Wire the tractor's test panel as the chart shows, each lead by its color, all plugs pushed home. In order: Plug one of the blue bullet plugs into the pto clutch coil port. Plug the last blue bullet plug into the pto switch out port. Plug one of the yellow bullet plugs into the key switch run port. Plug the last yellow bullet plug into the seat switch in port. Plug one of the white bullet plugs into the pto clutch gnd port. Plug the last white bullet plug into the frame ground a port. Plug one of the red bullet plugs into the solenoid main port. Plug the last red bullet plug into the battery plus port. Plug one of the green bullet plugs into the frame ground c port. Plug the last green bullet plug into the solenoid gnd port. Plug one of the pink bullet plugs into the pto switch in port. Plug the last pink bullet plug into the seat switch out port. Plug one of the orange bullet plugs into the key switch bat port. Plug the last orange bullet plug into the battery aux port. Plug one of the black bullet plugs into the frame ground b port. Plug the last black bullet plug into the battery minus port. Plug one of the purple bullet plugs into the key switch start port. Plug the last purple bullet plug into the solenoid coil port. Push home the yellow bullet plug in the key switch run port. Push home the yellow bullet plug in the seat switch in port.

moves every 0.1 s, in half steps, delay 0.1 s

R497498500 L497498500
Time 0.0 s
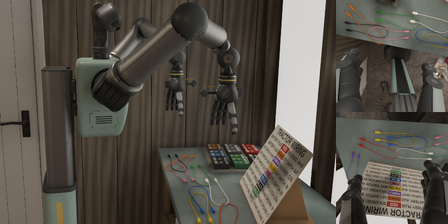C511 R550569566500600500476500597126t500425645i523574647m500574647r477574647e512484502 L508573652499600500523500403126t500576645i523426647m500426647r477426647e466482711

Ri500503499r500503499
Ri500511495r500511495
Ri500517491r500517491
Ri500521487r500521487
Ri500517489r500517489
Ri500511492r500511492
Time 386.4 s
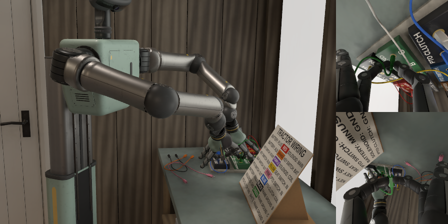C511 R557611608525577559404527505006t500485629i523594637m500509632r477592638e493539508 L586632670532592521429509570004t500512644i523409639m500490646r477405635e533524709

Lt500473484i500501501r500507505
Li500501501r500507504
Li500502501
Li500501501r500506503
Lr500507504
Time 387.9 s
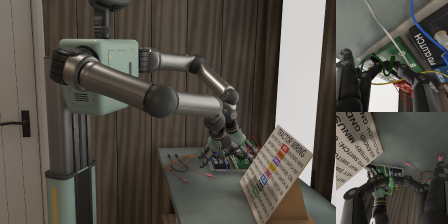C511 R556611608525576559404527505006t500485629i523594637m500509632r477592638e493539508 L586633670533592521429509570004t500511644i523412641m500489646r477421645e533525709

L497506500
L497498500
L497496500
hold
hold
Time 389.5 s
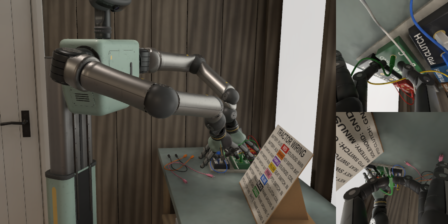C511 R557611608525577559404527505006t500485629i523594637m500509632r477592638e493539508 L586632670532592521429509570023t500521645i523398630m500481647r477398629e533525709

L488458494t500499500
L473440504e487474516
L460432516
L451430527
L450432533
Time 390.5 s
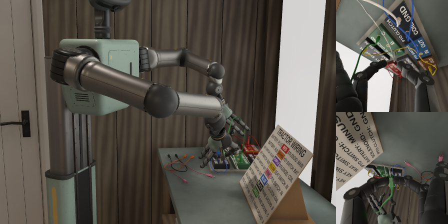C511 R557611608525577559404527505005t500485629i523594637m500509632r477592638e493539508 L569602679532592521429509570021t500520645i523397629m500481647r477398629e516516726

Le502492499
hold
hold
hold
L503496498504512502500
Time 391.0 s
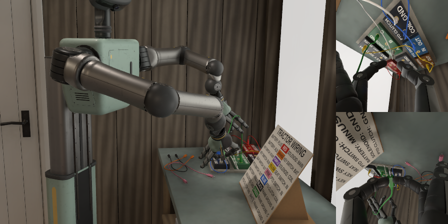C511 R557611608525577559404527505005t500485629i523594637m500509632r477592638e493539508 L569601679532592521429509570021t500520645i523397629m500481647r477398629e516515726

L509494496505526504500
L515494494506534505500r500499499
L519494492508538504500
L522492487509544506500
L526490484511548505500
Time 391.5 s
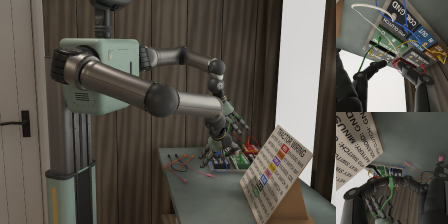C511 R557611608525577559404527505005t500485629i523594637m500509632r477592638e493539508 L574600677533593517455500589021t500520645i523397629m500481647r477397629e516515726

L527490479512552504500
L529492475514554502500
L531492474513554501500e515492487
L532492475513554501500e512490489
L532490475513556498500e510490490
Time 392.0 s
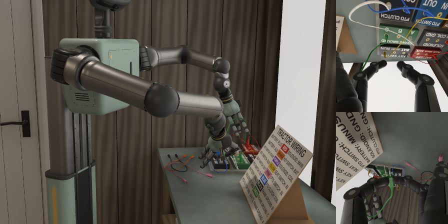C511 R557611608525577559404527505005t500485629i523594637m500509632r477592638e493539508 L583599671537592510504488599021t500520645i523397629m500481647r477397629e519513723

L531490478513554498500r500500501e509494492
L527490476512552496500
L523492474511550495500
L521492474510546493500
L516492474510542493500
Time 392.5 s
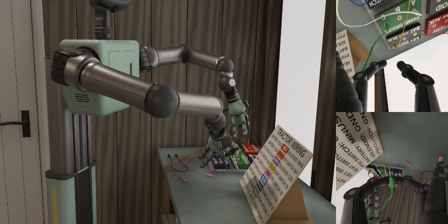C511 R557611608525577559404527505005t500485629i523594637m500509632r477592638e493539508 L591597664543590501548476584021t500520645i523397629m500481647r477398630e520512723

L513494476508536494500
L508494480507530495500
L502494486502516496500
hold
L497498500500500500500
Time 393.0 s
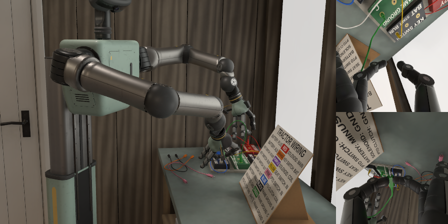C511 R557611608525577559404527505005t500485629i523594637m500509632r477592638e493539508 L594596660546589495564471571021t500520645i523397629m500481647r477399630e520513723

L497498500
hold
hold
L496494501508500501500
L494492502515500504500
L495488503521500505500
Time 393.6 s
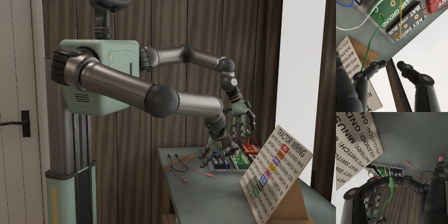C511 R557611608525577559404527505005t500485629i523594637m500509632r477592638e493539508 L594596661545590500564468569021t500520645i523397629m500481647r477399630e523511720

L493488505525498507500
L490486507527498508500
L489486508530498508500
L487484509532496507500e545462435
L484484509532494507500e542448427
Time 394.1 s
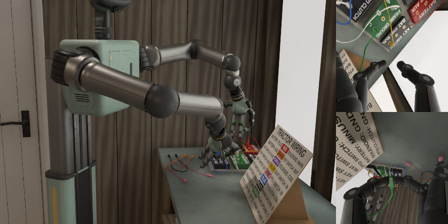C511 R557611608525577559404527505005t500485629i523594637m500509632r477592638e493539508 L592593664538589524566456561021t500520645i523397629m500481647r477399630e533504707

L484482511532494507500e538438415
L482484513530494508500e530436411
L482482513529494507500e524442412
L480484514526494506500e519454416
L482488513522494507500e515466426
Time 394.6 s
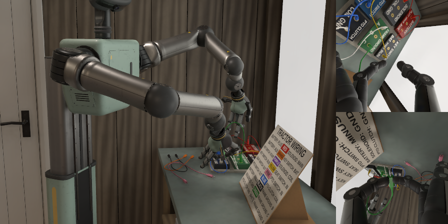C511 R557611608525576559404527505005t500485629i523594637m500509632r477592638e493539508 L587589668530581551567444549021t500520645i523397629m500481647r477399630e540488686

L485490510518494505500e511478439
L491492504511496502500e507488461
hold
L496498501
L496498501
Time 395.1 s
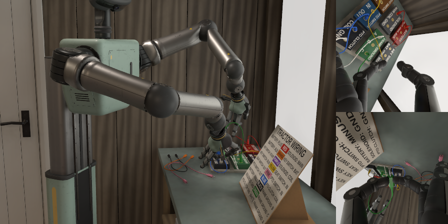C511 R557611608525577559404527505005t500485629i523594637m500509632r477592638e493539508 L586588670527577557566442547021t500520645i523397629m500481647r477399630e541485678

hold
hold
hold
L497498495
hold
hold
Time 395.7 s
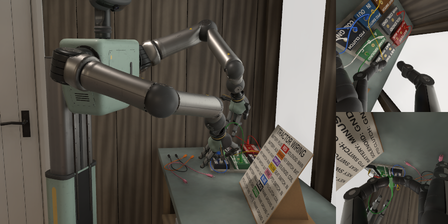C511 R557611608525577559404527505005t500485629i523594637m500509632r477592638e493539508 L586588669527577557566442547021t500520645i523397629m500481647r477399630e541485678

hold
L505482507
L514468512498504501500
L513458518497516509500
L509454523496530515500
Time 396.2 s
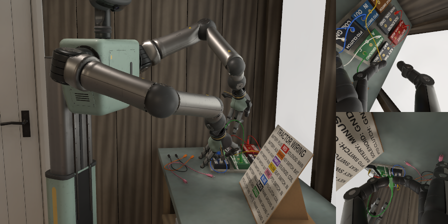C511 R557611608525576559404527505005t500485629i523594637m500509632r477592638e493539508 L589582672528579555571445544021t500520645i523397629m500481647r477399630e539482683

L500456522494542519500
L492462520493550522500
L489464520493552522500
L488466518494550519500
L489472515496538512500
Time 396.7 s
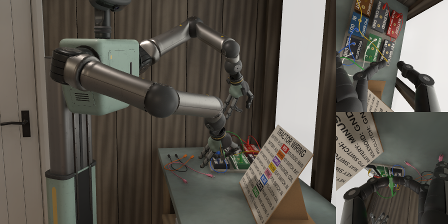C511 R557611608525577559404527505005t500485629i523594637m500509632r477592638e493539508 L588573677532588536592462511021t500520645i523397629m500481647r477399630e526481705

L491480511497524507500
L493488505500512503500
hold
hold
hold
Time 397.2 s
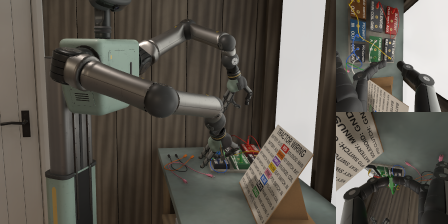C511 R557611608525576559404527505005t500485629i523594637m500509632r477592638e493539508 L587570678533589531594465500021t500520645i523397629m500481647r477399630e522483711

hold
L497496502
hold
hold
hold
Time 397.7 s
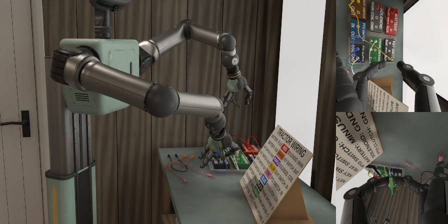C511 R557611608525577559404527505005t500485629i523594637m500509632r477592638e493539508 L587570679533589531594465500021t500520645i523397629m500481647r477399630e522483711

hold
L495498496500502500500
L488498479496510505500
L480496458494520512500
L472496439490534517500
L467498428486548522500
L467496428482554523500
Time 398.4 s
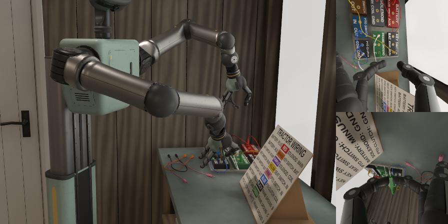C511 R557611608525577559404527505005t500485629i523594637m500509632r477592638e493539508 L583570669529594519595474483021t500520645i523397629m500481647r477399630e521483712

L470496433479556519500
L473498436477560516500
L473500441478560513500e500534517
L473504441475562510500e502546520
L474510442473562507500e502550520
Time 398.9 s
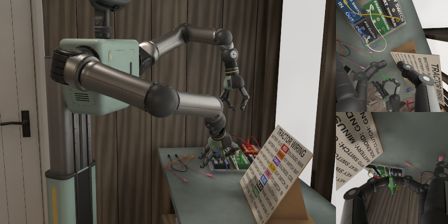C511 R557611608525577559404527505005t500485629i523594637m500509632r477592638e493539508 L575571649514598485573480435021t500520645i523397629m500481647r477399630e520491717

L477518446471560503500e503554518
L477526450468558500500e501558516
L479536456466558497500e499554516
L483546461465558492500e499552513
L485554464465554488500
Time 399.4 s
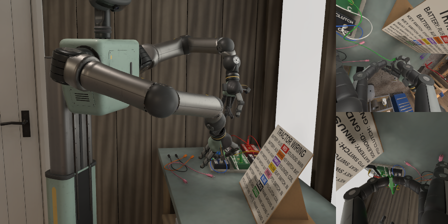C511 R557611608525577559404527505005t500485629i523594637m500509632r477592638e493539508 L570578636499590457534460415021t500520645i523397629m500481647r477399630e520505722

L483558465464552486500
L482560464463550485500
L478566462461546483500
L465568461463540482500
L455566460466534482500
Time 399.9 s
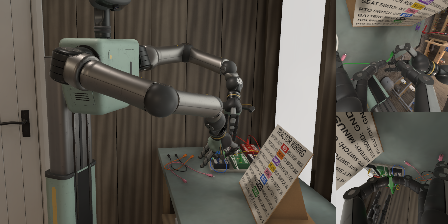C511 R557611608525577559404527505005t500485629i523594637m500509632r477592638e493539508 L564596624482570431484428432021t500520645i523397629m500481647r477399630e522514722

L452552465480518489500
L456536475492506496500
L471516486
hold
hold
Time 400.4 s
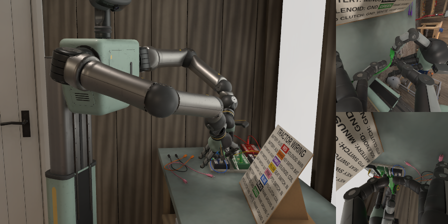C511 R557611608525577559404527505005t500485629i523594637m500509632r477592638e493539508 L555604619479564426475423441021t500520645i523397629m500481647r477399630e522518721

hold
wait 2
L498500497
hold
hold
L497498500
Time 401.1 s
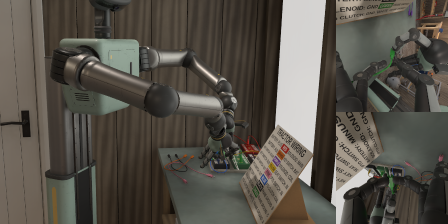C511 R557611608525577559404527505005t500485629i523594637m500509632r477592638e493539508 L556604619479564426475423441021t500520645i523397629m500481647r477399630e523518721

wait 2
L497504492499502496500
L497510485499506491500
L497518478498510487500
L497520475497512485500
L497516478498508490500
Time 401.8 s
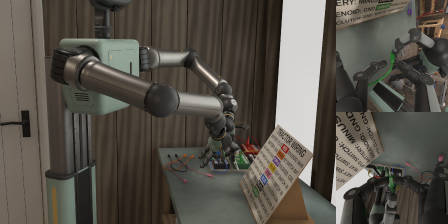C511 R557611608525577559404527505005t500485629i523594637m500509632r477592638e493539508 L555608615479564426465425444021t500520645i523397629m500481647r477399630e526519717

L499508484
L497504492
hold
hold
L500496500t500499500m500503500
L502494499t500495500m500506500
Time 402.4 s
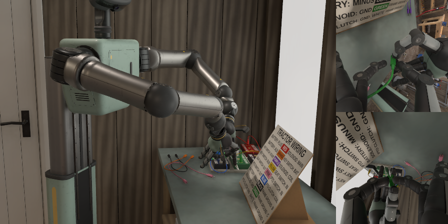C511 R557611608525577559404527505005t500485629i523594637m500509632r477592638e493539508 L556610613480564426463425445021t500520645i523397629m500481647r477399630e527519716

hold
Lt500495500m500506499
L497498500t500495500m500506499
Lt500495500m500506500
Lt500499500m500501500
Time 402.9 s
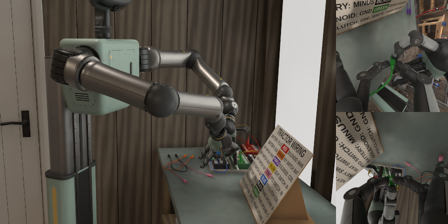C511 R557611608525577559404527505006t500485629i523594637m500509632r477592638e493539508 L556609613480564426463425445009t500515645i523397629m500488647r477399630e527519716

Lt500490495i500503502m500516492r500501500
Lt500480489i500506505m500531481r500503503
Lt500473484i500506505m500539472r500506505
Li500506505m500538473r500506505
Lt500474485i500506505m500539473r500507505
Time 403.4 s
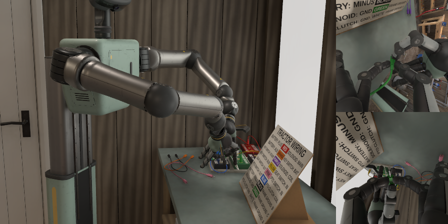C511 R557611608525576559404527505006t500485629i523594637m500509632r477592638e493539508 L556609613480564426463425445004t500512644i523404634m500490646r477404635e527519716

Rt500501499r500504497 Li500507505r500506504
Ri500501499m500499500r500501499 Li500507504r500504503
Rt500499500i500501500m500501500r500501500 Li500507504r500505503
Li500507504
Rt500499500i500501499m500502500r500501499 Li500507504r500502501
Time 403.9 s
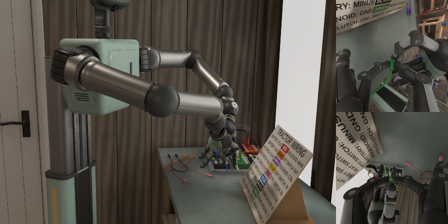C511 R557611608525577559404527505007t500485629i523593637m500509632r477592638e493539508 L556609613480564426463425445004t500512644i523413640m500490646r477412641e527519716

Rt500498500r500499500 Li500507504r500503501
Rt500496500m500504500r500498502
Rt500493500i500502498m500508500r500502499 Lt500475486i500503501r500504502
Ri500506495m500508499r500507495 Lr500505503
Rt500497500i500507494r500509493
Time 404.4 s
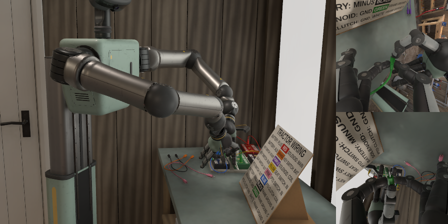C511 R557611608525577559404527505017t500480629i523594636m500515632r477593637e493539508 L556609613480564426463425445004t500512644i523421645m500490646r477417643e527519716

Rt500500501i500506495r500506495 Li500501500
Rt500501500i500504497r500504496
R497496495r500504497
R494490470i500501499
R489480442
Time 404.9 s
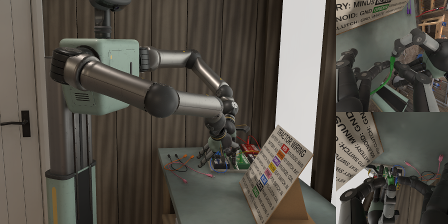C511 R557611607525577559404527505022t500479629i523602629m500519631r477601631e492538506 L556609613480564426463425445004t500512644i523422645m500490646r477421645e527519716

R482462415494502499500
R476444402489504498500i500502498 L498496501
R470432404482506498500i500503498 L508492521503494505500
R464430413476508500500e474422455 L522488546508484511500
R462438414470510499500i500503497 L535482568512474521500
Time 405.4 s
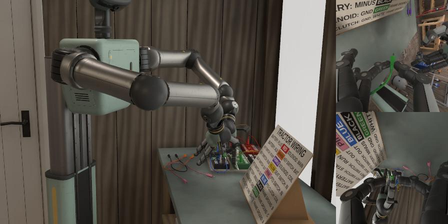C511 R551598584528582550405529506022t500479629i523600631m500519631r477602630e483524490 L558609616480565427467425442004t500512644i523422645m500490646r477421645e525519718

R459454409467512498500 L543478580515466529500
R456472402466514497500 L546478580519462531500
R455486397466514497500 L543478575520460532500
R453494394467512498500 L540480572520456532500
R454498396467512498500 L538480569517452532500
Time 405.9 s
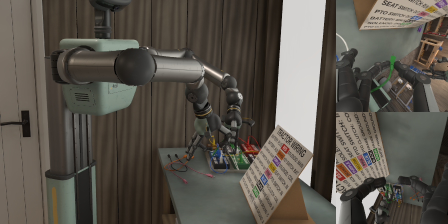C511 R540590558535591521406534508022t500479629i523602629m500519631r477602630e474511481 L570604637486572432510432427004t500512644i523422645m500490646r477421645e519517724

R452500397469512497500e468468478 L534484569517452532500
R454500398472510498500e462460477 L530484572517450532500
R462498417480508499500e466462482 L524488573517448532500
R474498445488506501500e476478487 L519492572516448530500
R487500470 L514494573515448529500
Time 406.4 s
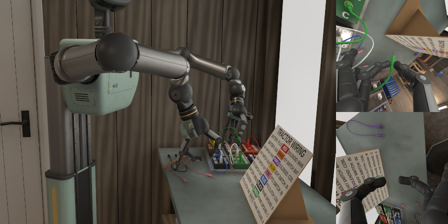C511 R529590531538593495408538508022t500479629i523602629m500519631r477602630e465503476 L580600659495580440565457438004t500512644i523422645m500490646r477421645e515516727

L511498575515446529500
L508500575512444528500
L505500574511444526500
L503500578512444524500
L503500578510444522500
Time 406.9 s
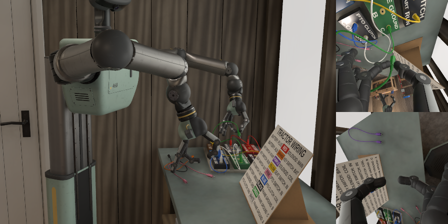C511 R529590530537593494408537508022t500479629i523602629m500519631r477602630e464503475 L583601678502585448594481473004t500512644i523422645m500490646r477421645e509518731

L503500578508444521500
L504500580508444521500
R497498500 L506500581507446520500
L508502585507448517500
L505514587505450514500
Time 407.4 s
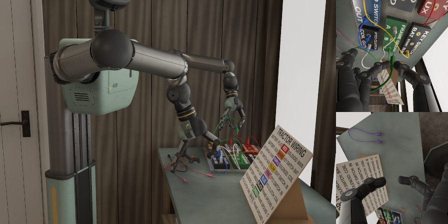C511 R529590530537593494408537508022t500479629i523602629m500519631r477602630e464503475 L585601701510590458597501524004t500512644i523422645m500490646r477421645e505519733

L503530585504452512500
L503564564502460510500
L502590535503470508500
L499584513502484503500
L498560501
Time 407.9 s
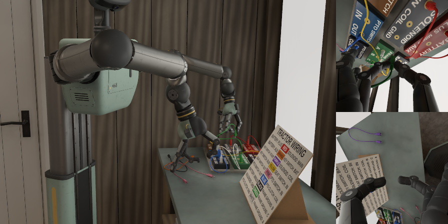C511 R529590530537593494408537508022t500479629i523602629m500519631r477602630e464503475 L587617718515592465581509558004t500512644i523422645m500490646r477421645e507521732

L496530498
hold
hold
hold
L499498498
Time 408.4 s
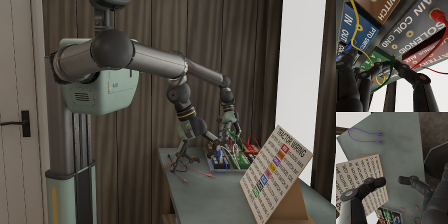C511 R529590530537593494408537508022t500479629i523602629m500519631r477602630e464503475 L587623718515592465581509558004t500512644i523422645m500490646r477421645e508521732

hold
hold
hold
hold
L496502501
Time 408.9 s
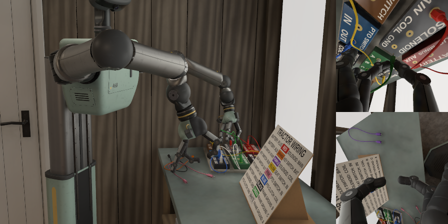C511 R529590530537593494408537508022t500479629i523602629m500519631r477602630e464503475 L587624718515592465581509558004t500512644i523422645m500490646r477421645e508521732

L496508501
L496514501499500498500
L493516500499500496500
L493514500
L496510501499498498500
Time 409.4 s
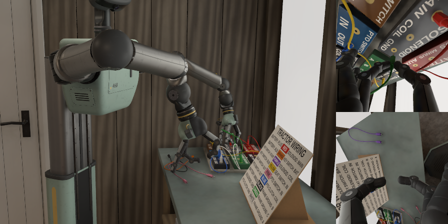C511 R529590530537593494408537508022t500479629i523602629m500519631r477602630e464503475 L586628718517592464581508558004t500512644i523422645m500490646r477421645e508522732

L497508500
L497506500
L499506498
L497508500
hold
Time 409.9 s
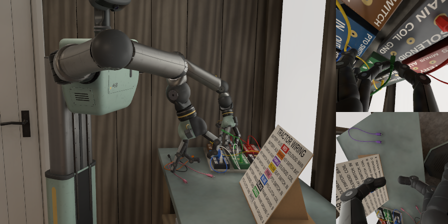C511 R529590530537593494408537508022t500479629i523602629m500519631r477602630e464503475 L586630718517592464581508558004t500512644i523422645m500490646r477421645e509522731

hold
hold
hold
L497506500495500496500
L497512502490500492500
L497516502
